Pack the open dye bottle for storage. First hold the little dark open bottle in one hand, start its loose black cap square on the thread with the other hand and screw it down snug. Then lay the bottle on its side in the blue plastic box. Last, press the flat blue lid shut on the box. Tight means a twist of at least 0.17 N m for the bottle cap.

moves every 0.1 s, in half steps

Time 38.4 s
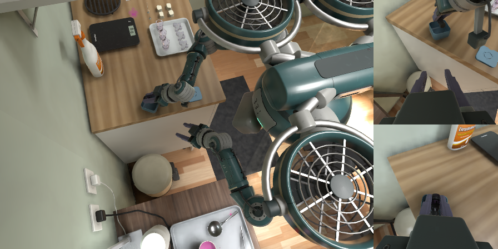C569 R468723362436573524534499594017e528676399 L505723328450575544559493580040e559674252

R499508502
R500522500499500502500
R502532501
R502534501
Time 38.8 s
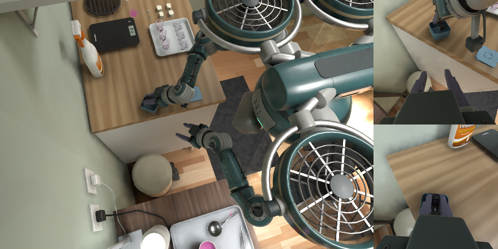C569 R468725362435573524534500594018e529677399 L505723328450575544559493580040e559674252

R500532500
R501530498
R501524498500500500510
R500512500
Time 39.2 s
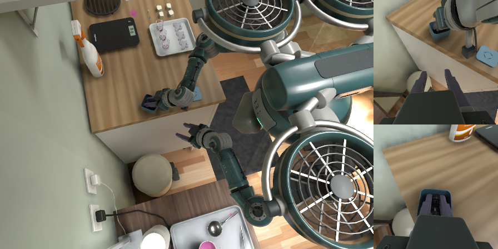C569 R468732362435573524534500594017e530680398 L505723328450575544559493580040e559674252

hold
hold
hold
hold
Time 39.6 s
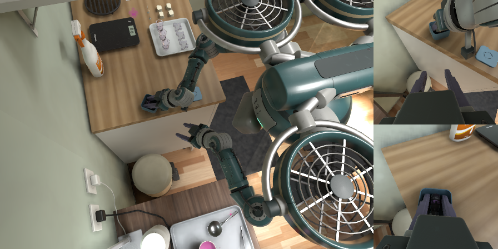C569 R468733362435572524534500594028e530680398 L505723328450575544559493580040e559674252

hold
hold
hold
R500472500
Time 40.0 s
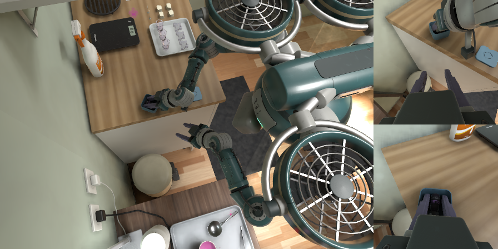C569 R468733362435573524534500594028e530680398 L505723328450575544559493580040e559674252

R504448500500500500518
R519440506494508494500e492474514
R542450512488520489534e495476518
R568466522479534479500
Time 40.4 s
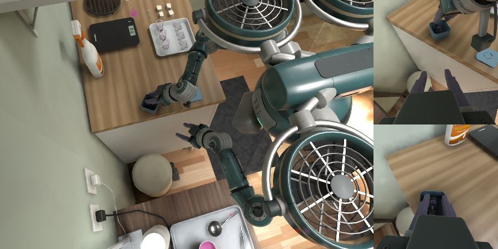C569 R471723363438575524537502593028e529676401 L505723328450575544559493580040e559674252

R590486527472546473540
R603500530467552468539
R605506529467554468536e517486539
R605510529468552466500e517470551
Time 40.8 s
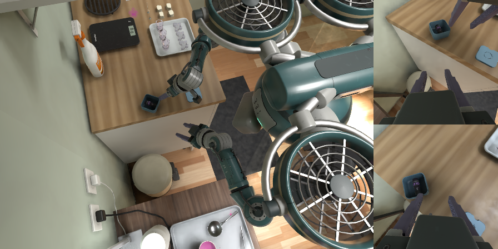C569 R492721368463590522568510572063e532674407 L505723328450575544559493580040e559674252

R604512528468552466500e526472556
R601514524468552466500
R598516522469552469500
R580518517473544474500
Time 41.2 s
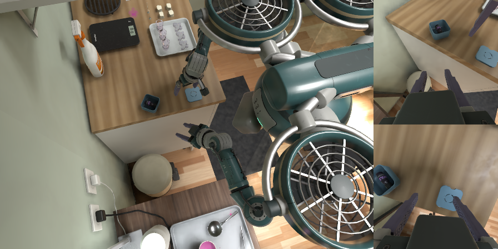C569 R512723373489599509591506542080e539670419 L505723328450575544559493580040e559674252

R558520511479532479500
R531514506489518487500
R512506502
R503500499499502497500
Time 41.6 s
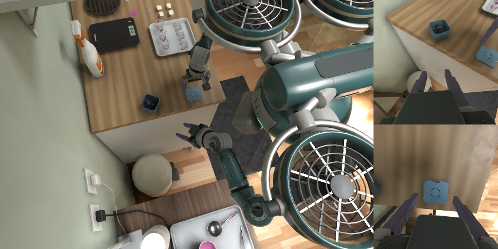C569 R519726375499600501596500528080e544667424 L505723328450575544559493580040e559674252

R500500500
hold
hold
R500516500
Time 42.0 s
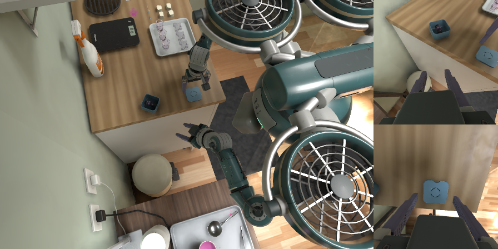C569 R519726375500600500596500527080e544667424 L505723328450575544559493580040e559674252

R500532500
R500538500
R497534501499500502500
R499530502
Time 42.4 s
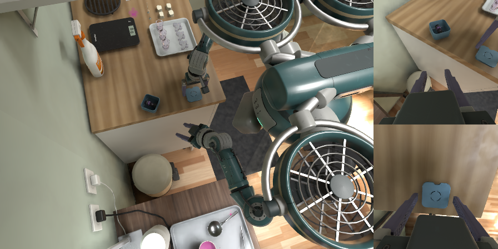C569 R519732375500600500596500527080e545670424 L505723328450575544559493580040e559674252

R500524500
R500516500
hold
hold
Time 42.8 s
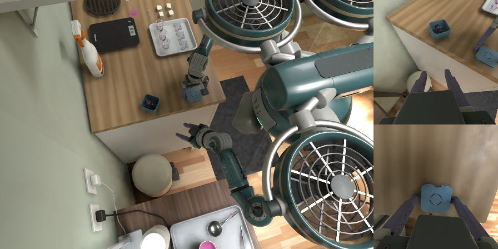C569 R519736375500600500596500527080e545671424 L505723328450575544559493580040e559674252

R500500500500500500460
R500500500500500500460
R500500500500500500460
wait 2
R500500500500500500460
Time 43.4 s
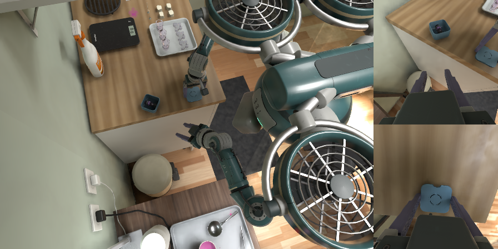C569 R519736375500600500596500527066e545671424 L505723328450575544559493580040e559674252

R500500500500500500490
R500500500500500500490
R500500500500500500490
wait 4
R490474497500496500500
R475448491500490500500
R446438482500474500500
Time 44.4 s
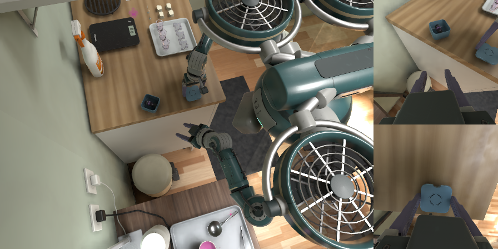C569 R517731374499600500595501530066e544670423 L505723328450575544559493580040e559674252

R422446475500456500500
R406458471500442500500
R398470469500438500500
R395482467499436502500
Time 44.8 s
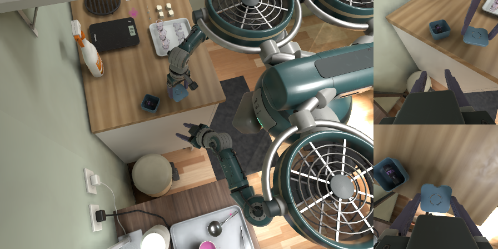C569 R499722369501600500578500562066e533671412 L505723328450575543559493580040e559674252

R393490466499434502500
R397502468501436503500
R406512471501442503500
R426522477500458504500
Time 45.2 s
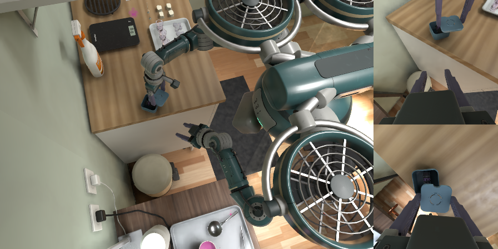C569 R481721363502600499549500587066e523668395 L505723328450575543559493580040e559674252

R450526486500476504500
R473520494500488504500
R489508499501496503500
hold
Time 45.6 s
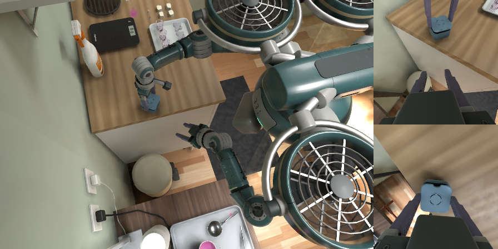C569 R473725360500600499534501594066e521666388 L505723328450575544559493580040e559674252

hold
hold
R499506502
R497510501
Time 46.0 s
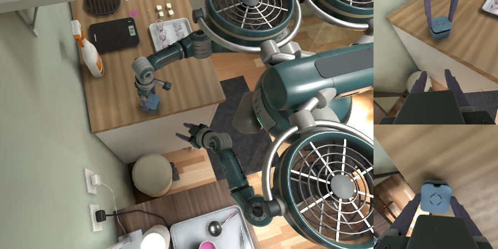C569 R472726361500600499534501594066e521667388 L505723328450575544559493580040e559674252

R497512501
R497510501502500501500
R499508502
R500508500
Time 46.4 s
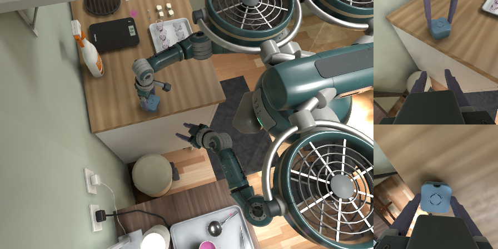C569 R472727361500600500534500594066e521667387 L505723328450575544559493580040e559674252

R500508500
R500510500
R500514500
R501516498
R503518499
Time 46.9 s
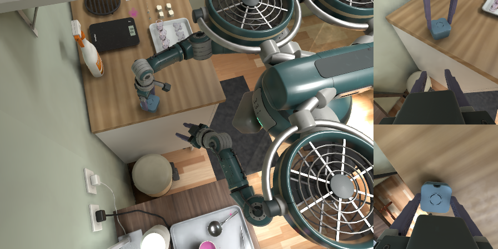C569 R472728361500600500534500594066e521667386 L505723328450575544559493580040e559674252

R501500498
R503500499
hold
hold
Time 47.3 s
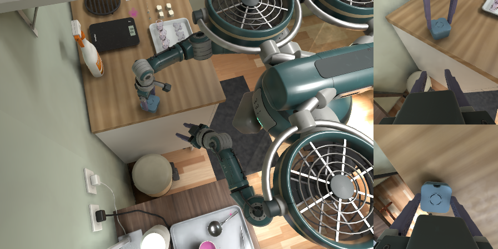C569 R472728360500600500534500594066e521668387 L505723328450575544559493580040e559674252

hold
hold
R500502500500500500514
hold
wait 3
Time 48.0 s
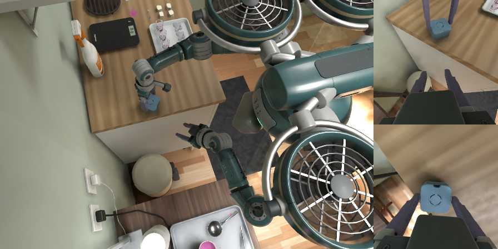C569 R472728361500600500534500594078e521668387 L505723328450575544559493580040e559674252

R500500500
hold
R502484501
R504462500
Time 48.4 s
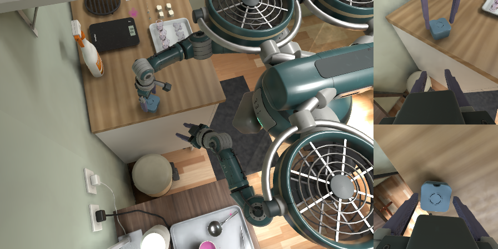C569 R472726361500600500534500594080e521667387 L505723328450575544559493580040e559674252

R512442502
R527434506
R533438507
R533450507
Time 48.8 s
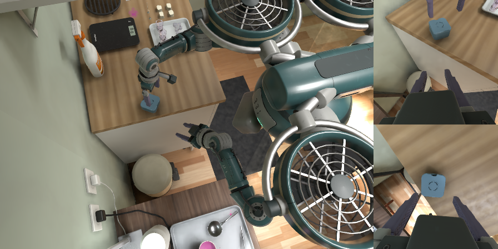C569 R477713361499600500534501594080e522664393 L505723328450575544559493580040e559674252

R523466504
hold
hold
hold
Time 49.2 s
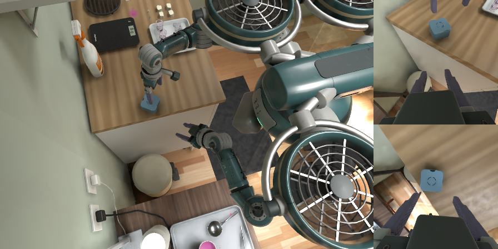C569 R479710362499600500534500594080e522664395 L505723328450575544559493580040e559674252

hold
hold
hold
hold
